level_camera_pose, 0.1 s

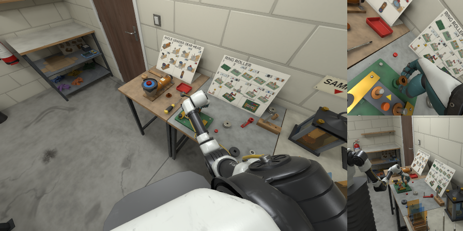R 170 633 545, 2 100 0, 48 -1 88, 24, tips 15 26 124, 24 65 125, 6 65 126, -10 43 56, -22 42 51. Base. Head -22 52. Camera 701, 0 79 61, 100 0 0
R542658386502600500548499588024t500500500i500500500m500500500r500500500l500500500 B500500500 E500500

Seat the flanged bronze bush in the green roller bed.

R542659386504600501548498588009t501516496i499493498m500492497r500499500l501500500
